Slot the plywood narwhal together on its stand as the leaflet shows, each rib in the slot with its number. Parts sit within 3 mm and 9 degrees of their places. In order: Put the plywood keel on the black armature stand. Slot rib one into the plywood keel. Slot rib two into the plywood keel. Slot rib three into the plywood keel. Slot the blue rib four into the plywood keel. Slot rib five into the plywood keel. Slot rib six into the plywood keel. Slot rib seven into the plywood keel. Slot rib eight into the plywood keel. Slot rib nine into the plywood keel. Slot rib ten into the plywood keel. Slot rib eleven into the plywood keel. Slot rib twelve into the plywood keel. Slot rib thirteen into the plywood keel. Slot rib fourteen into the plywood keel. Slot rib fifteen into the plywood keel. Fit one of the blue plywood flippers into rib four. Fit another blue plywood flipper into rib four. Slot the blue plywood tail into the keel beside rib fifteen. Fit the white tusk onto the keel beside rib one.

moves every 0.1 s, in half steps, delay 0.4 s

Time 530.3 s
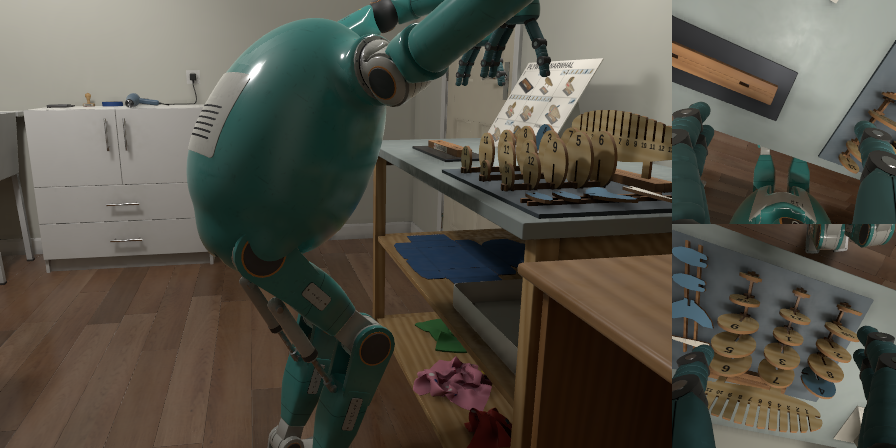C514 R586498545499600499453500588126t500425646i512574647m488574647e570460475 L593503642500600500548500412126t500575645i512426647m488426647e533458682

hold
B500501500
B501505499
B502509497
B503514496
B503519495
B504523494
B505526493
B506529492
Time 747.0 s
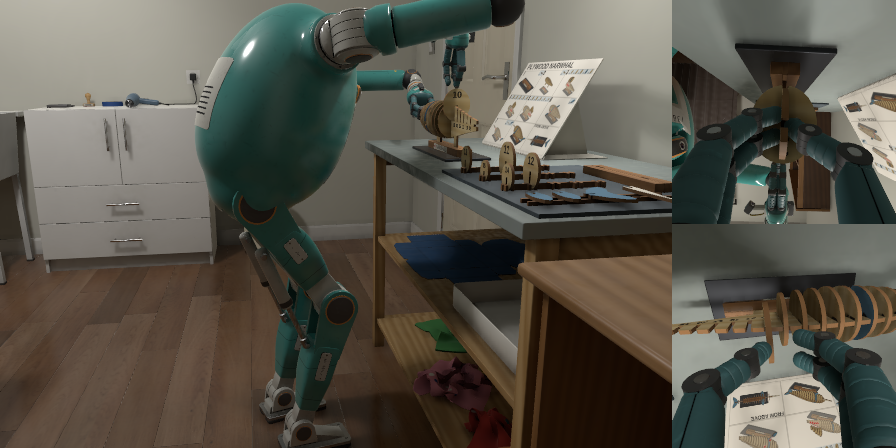C514 R581504664500599513485487598018t500480646i512516647m488516647e589463584 L574529725513546412599499514000t500509645i512492646m488492646e492501774

R502518499t500505500i500495500m500495500
R500510500i500496500
Rt500505500i500495500m500495500
Rt500505500i500495500m500495500
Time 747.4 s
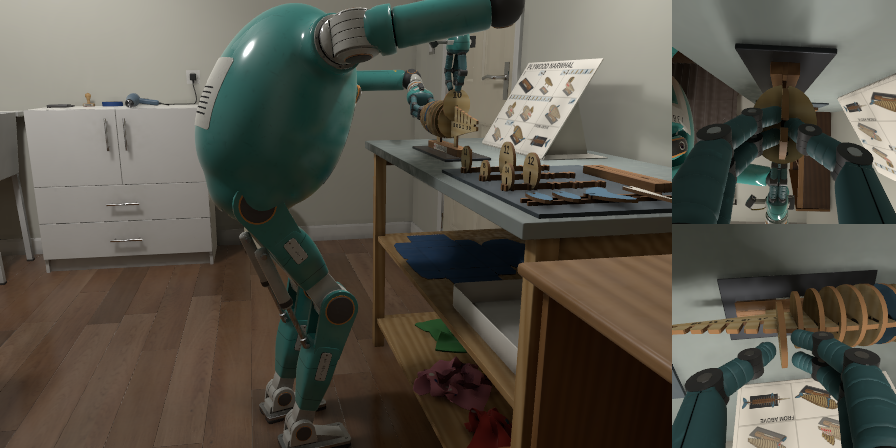C514 R582509662500600507486493599011t500485645i512513646m488514646e589464584 L574529725513546412599499514000t500509645i512492646m488492646e492501774

Rt500502500i500500499m500499500
Rt500507496i500494497m500494497
Rt500515492i500488494m500488494
R500498500t500521488i500482491m500483491
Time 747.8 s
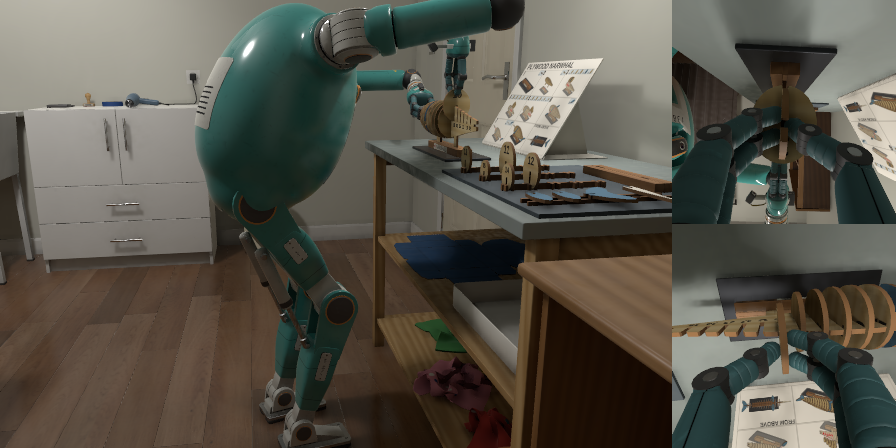C514 R582510662500600507486493599003t500489646i512509647m488510647e589464584 L574529725513546412599499514000t500509645i512492646m488492646e492501774

R500494500t500519489i500483492m500484492
R498490501t500519489m500484492
R497486500
R497486500t500519490
R497486500
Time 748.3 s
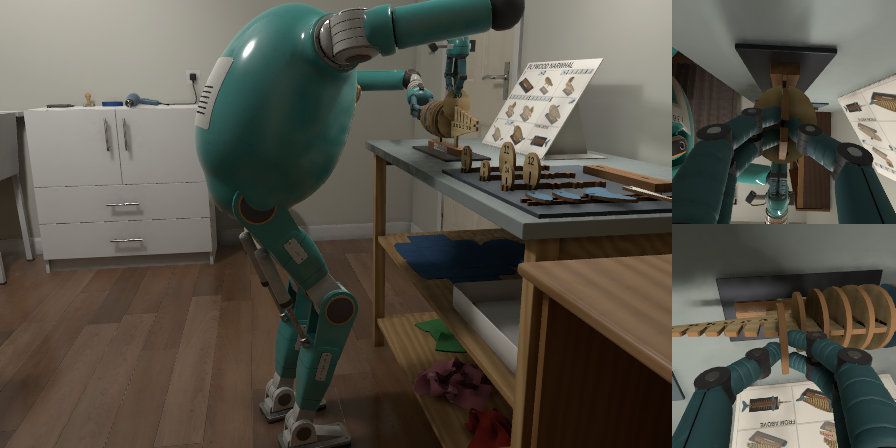C514 R582510662500600507486493599001t500491645i512509646m488509646e589465584 L574529725513546412599499514000t500509645i512492646m488492646e492501774

hold
R499494498
hold
hold
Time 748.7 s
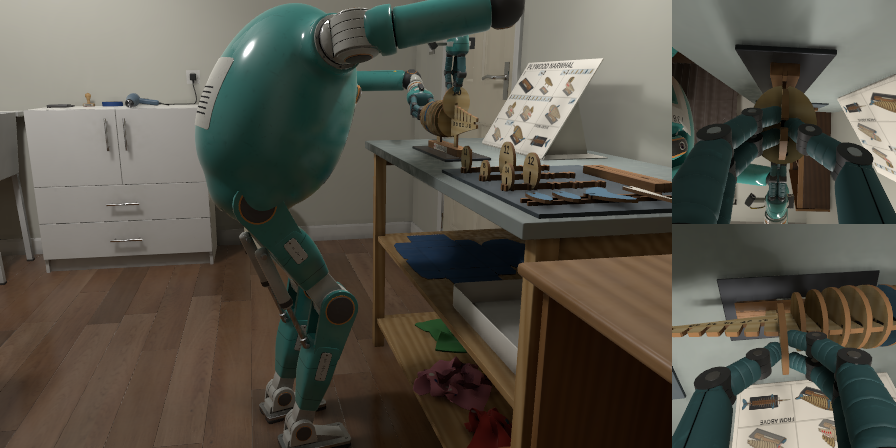C514 R582508662501600507486493599000t500491644i512509646m488509646e589464585 L574529725513546412599499514000t500509645i512492646m488492646e492501774

R499506498
R499514498
R499522498
R500526500
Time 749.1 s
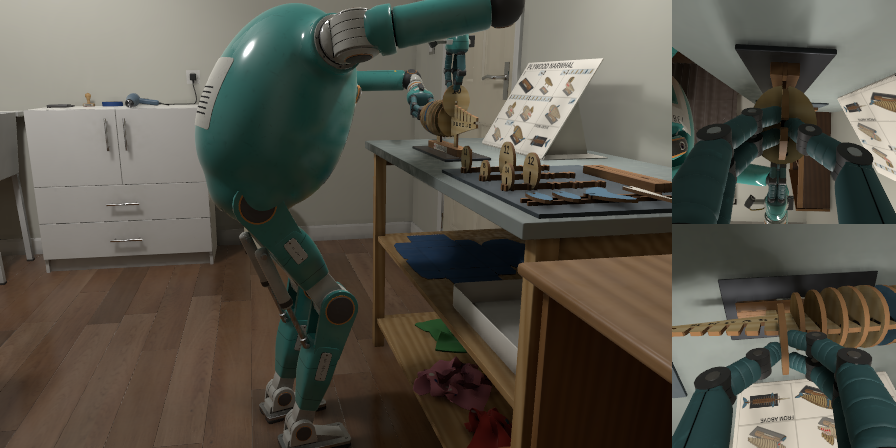C514 R582507662501600507486493599000t500491644i512509646m488509646e589463585 L574529725513546412599499514000t500509645i512492646m488492646e492501774

R502532499
R500532497
R499522498
R500510500
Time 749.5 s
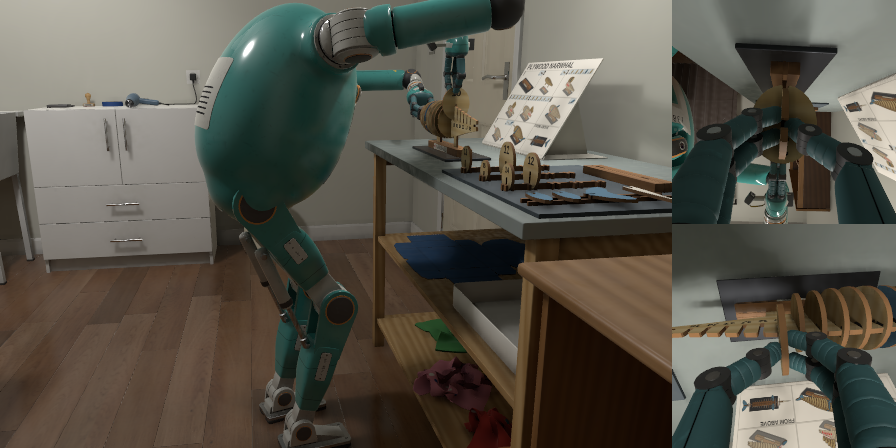C514 R582510662501600507486493599000t500491644i512509646m488509646e589465584 L574529725513546412599499514000t500509645i512492646m488492646e492501774

hold
hold
Rt500510496i500491497m500492497
Rt500499500i500499500m500499500
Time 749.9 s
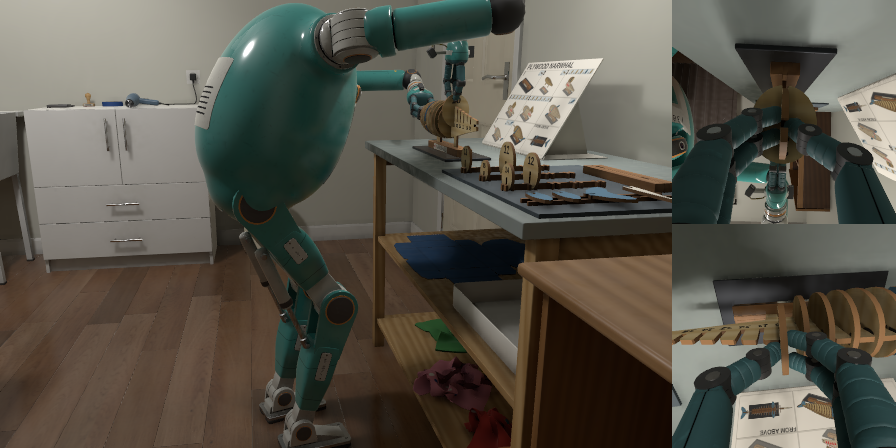C514 R581514661501600507486493599000t500491644i512509646m488509646e590467584 L574529725513546412599499514000t500509645i512492646m488492646e492501774

Rt500498500i500501500m500501500
Ri500502500m500502500
hold
Lt500481490m500517492
R500494500503500500500t500495500i500504500m500504500
R500480503506500501500t500493500i500504500m500504500
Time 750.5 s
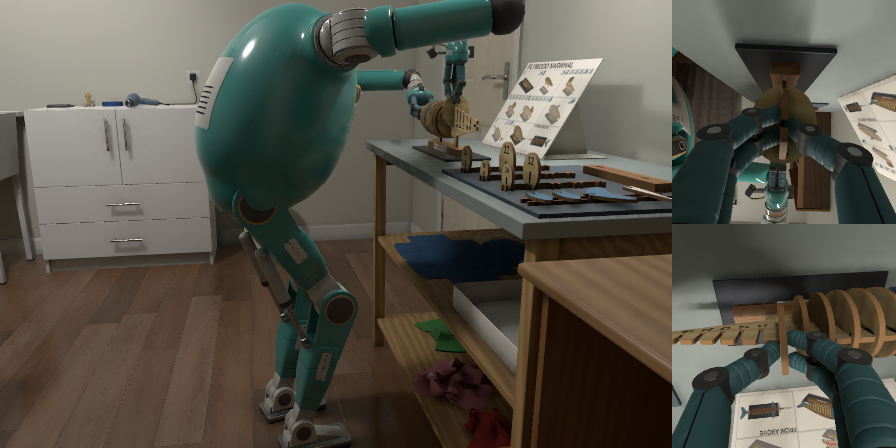C514 R582514661500600507486493599004t500489645i512510646m488510646e590467584 L574529725513546412599499514000t500509645i512492646m488492646e492501774

R500470503506500501500t500494501i500504500m500504500
R500468503506500501500t500497501
R498474511507500502500e498486497
R498488524507500502500i500501500
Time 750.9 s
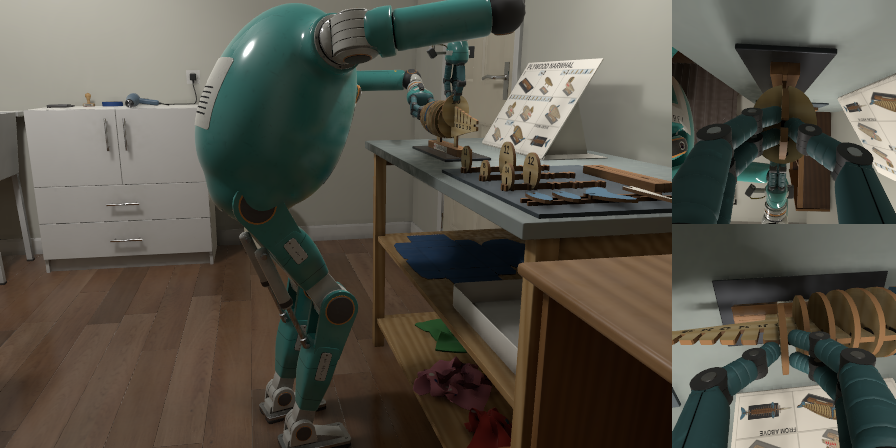C514 R582514661500600508486492599008t500487645i512512646m488512646e590467583 L574529725513546412599499514000t500509645i512492646m488492646e492501774

R498500524506500501500
R498506514
R501512504
R502522499
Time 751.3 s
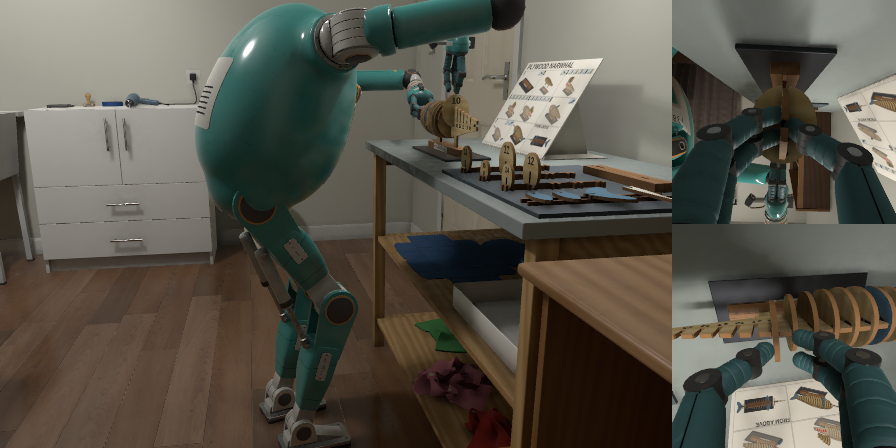C514 R581507663499599513486487598016t500482646i512515647m488515646e589464582 L574529725513546412599499514000t500509645i512492646m488492646e492501774

R500532497
R500538497
R502538499
R502532496t500497501
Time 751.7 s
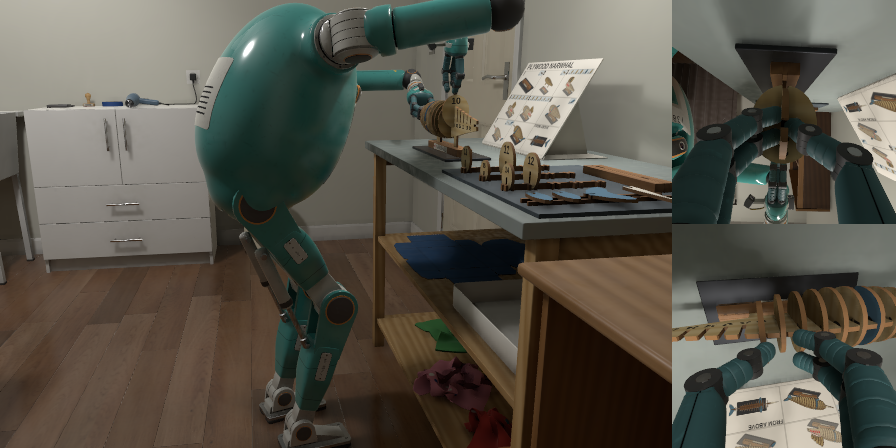C514 R581509666499599515486485598015t500484645i512516647m488515646e589465584 L574529725513546412599499514000t500509645i512492646m488492646e492501774

R502522496
Rt500496502
hold
Rt500494503
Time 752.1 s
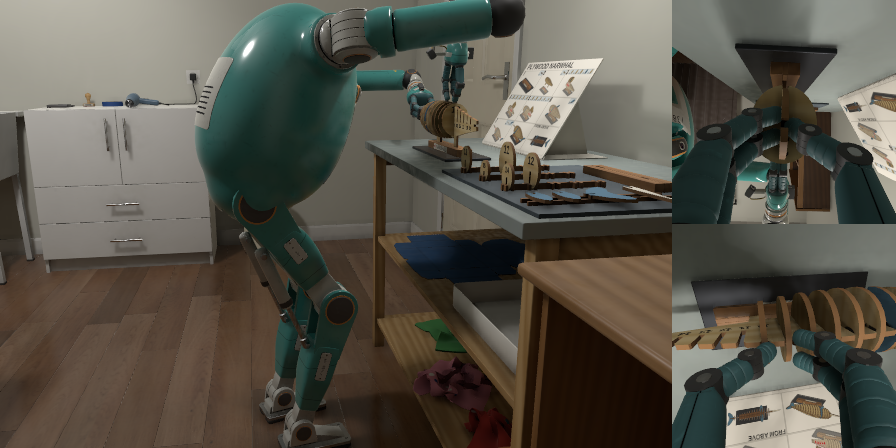C514 R581515666499599515486485598014t500485645i512516647m488515646e590468583 L574529725513546412599499514000t500509645i512492646m488492646e492501774

Rt500493503
R500502497500504500500
R500486493498512501500t500492503
R501476474498520501500
R502476452501528502500t500499500
R503488429500534503500t500503499
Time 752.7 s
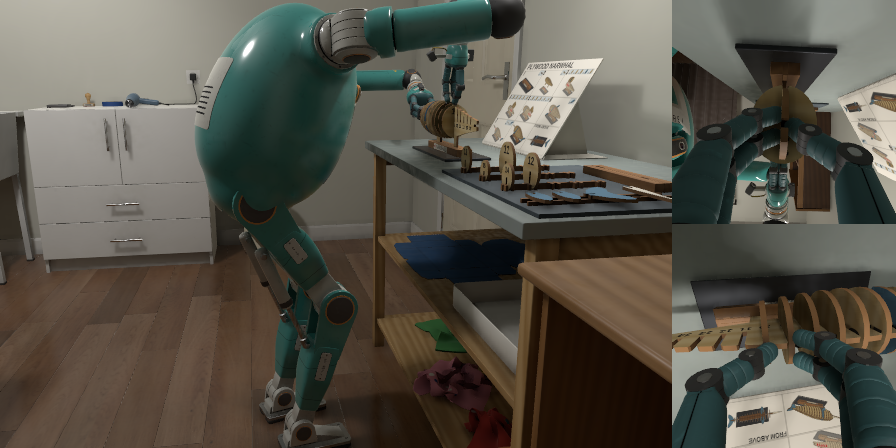C514 R581516665499599515486485598013t500486644i512516647m488515646e590469583 L574529725513546412599499514000t500509645i512492646m488492646e492501774

R505502412498536501500e477486410
R506512406498538501500t500503499e469486406
R503514406498538504500
R503514406498536504500
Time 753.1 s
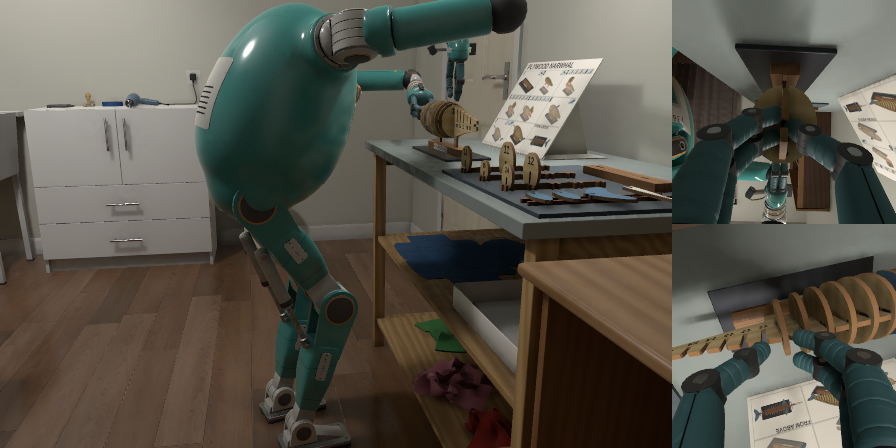C514 R582512658501599515503485599020t500479647i512516647m488516646e589467578 L574529725513546412599499514000t500509645i512492646m488492646e492501774

R505514405497536502500
R505514405498536501500
R505512405498536501500
R505512405497536502500
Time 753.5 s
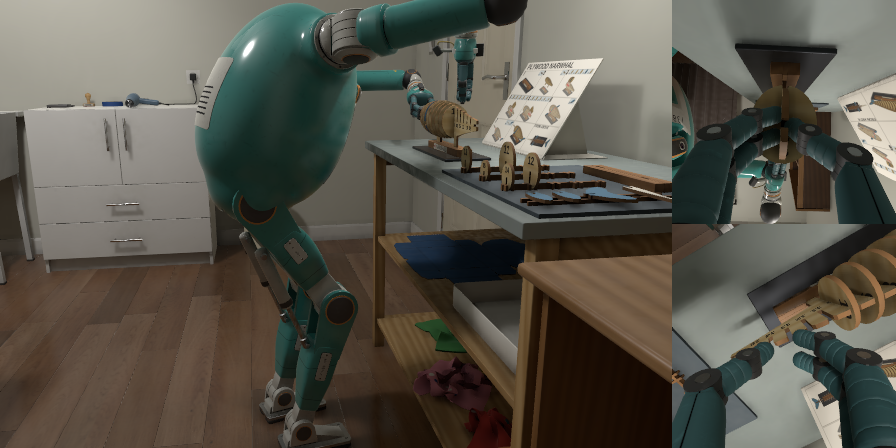C514 R583514635504599513534487593016t500482646i512516647m488516646e580464553 L574529725513546412599499514000t500509645i512492646m488492646e492501774

R505514405497536502500
R504514408498536501500
R503512406498536501500
R505512405497536502500
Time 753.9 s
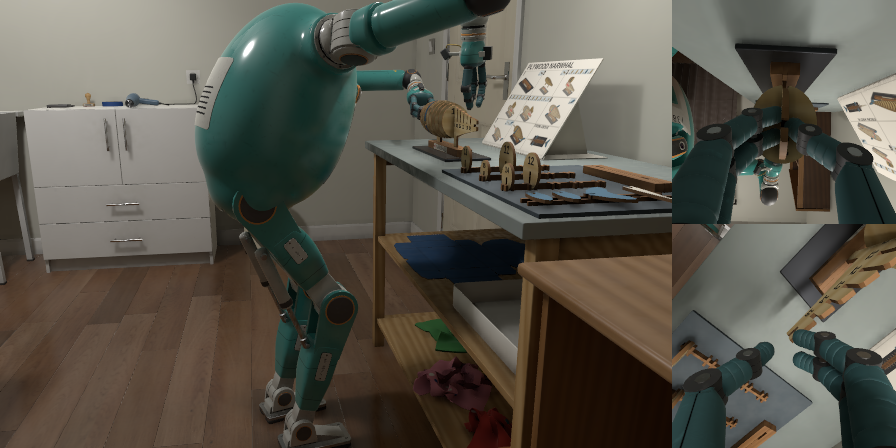C514 R584517614506599510558488580016t500482646i512516647m488516646e565460535 L574529725513546412599499514000t500509645i512492646m488492646e492501774

R505514405497536502500
R505514405498536501500e418474473
R505512405498536501500
R505512405498536501500
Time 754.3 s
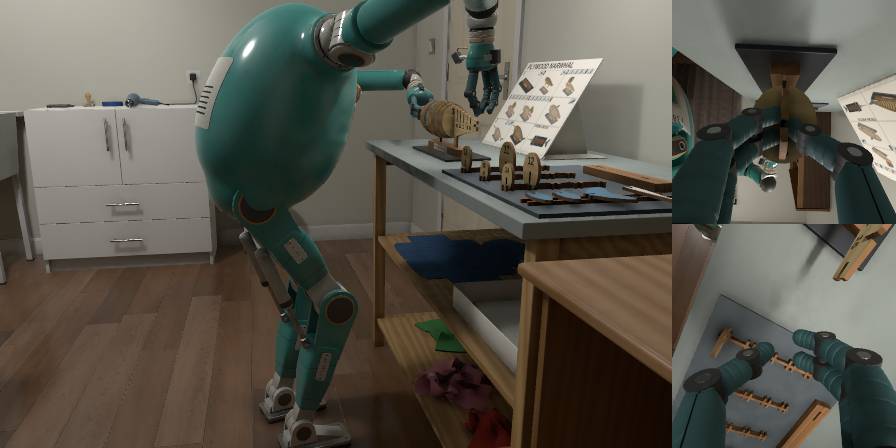C514 R584520593507599507578490562016t500482646i512516647m488516646e546454523 L574529725513546412599499514000t500509645i512492646m488492646e492501774

R505514405498536501500
R506514409498536501500
R505514415497534502500
R503518433498526501500
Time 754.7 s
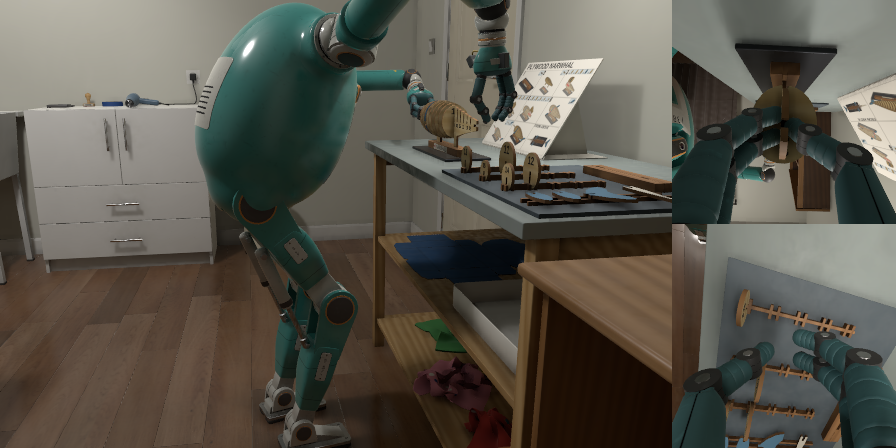C514 R585522575507600505591491541016t500482646i512516647m488516646e533450519 L574529725513546412599499514000t500509645i512492646m488492646e492501774

R502520459e489502498
R501516482
R501508494
hold
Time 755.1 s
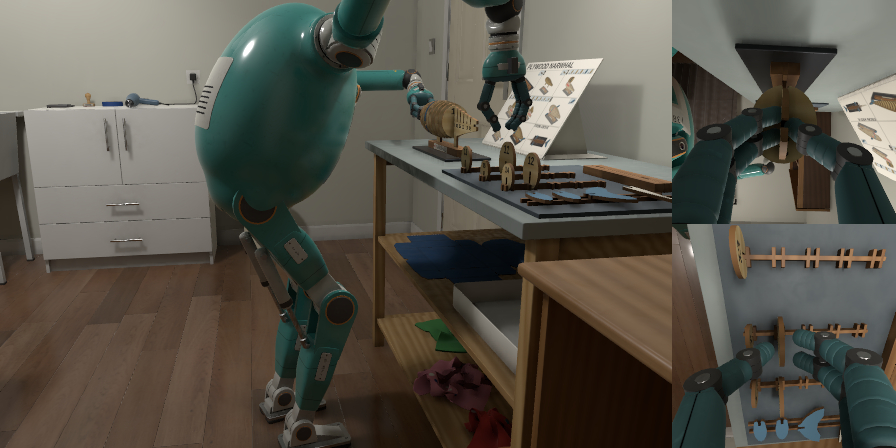C514 R586526556507600502598493517016t500482646i512516647m488516646e521445518 L574529725513546412599499514000t500509645i512492646m488492646e492501774

hold
hold
hold
R504512502498500501500
